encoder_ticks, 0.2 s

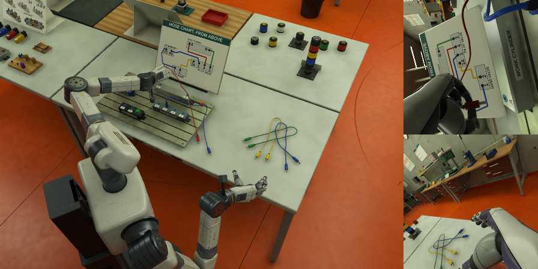R joints 22 9 -21 140 0 -88 95, 520 -81 235, 58 72 -38, 76 -65 -6, 96, tips 15 -12 123, 21 106 124, 4 106 125, -13 107 122, -28 104 102. L joints 65 102 -83 101 18 -40 20, 446 735 136, 8 85 -52, -100 9 0, 2, tips 18 -34 106, 18 -57 108, 7 -45 63, -10 -43 56, -22 -42 51. Torso joints 630. Base. Camera 91 -665 1400, 24 57 -78, 90 -42 -4
2294,2153,1809,3642,2049,1044,3133,96,15,-12,123,21,106,124,4,106,125,-13,107,122,-28,104,102,2784,3207,1101,3196,2258,1597,2274,2,18,-34,106,18,-57,108,7,-45,63,-10,-43,56,-22,-42,51,630,0,0,2048

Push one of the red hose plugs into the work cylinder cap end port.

2294,2153,1809,3642,2049,1044,3133,96,15,-12,123,21,106,124,4,106,125,-13,107,122,-28,104,102,2777,3195,1058,3171,2181,1620,2354,0,19,-43,102,21,-48,103,7,-45,63,-10,-43,56,-21,-41,51,630,0,0,2048
